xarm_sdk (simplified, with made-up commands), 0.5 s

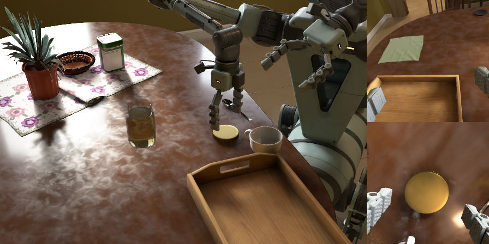R 429 -205 59, 0 0 -100, -98 18 0, 97. L 572 -15 296, 74 -48 -47, -53 -85 2, 116. Camera 1549 267 838, -74 -40 -55, -46 89 -3
right.set_servo_cartesian([429.5, -205.0, 59.2, 179.9, -0.2, -100.1])
right.set_gripper_position(712)
left.set_servo_cartesian([571.7, -15.2, 295.9, 177.6, -61.8, -29.9])
left.set_gripper_position(850)

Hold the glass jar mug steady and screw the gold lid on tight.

right.set_servo_cartesian([431.2, -205.3, 33.0, 179.9, -0.2, -100.1])
right.set_gripper_position(660)
left.set_servo_cartesian([571.4, -15.2, 296.0, 177.5, -61.7, -29.7])
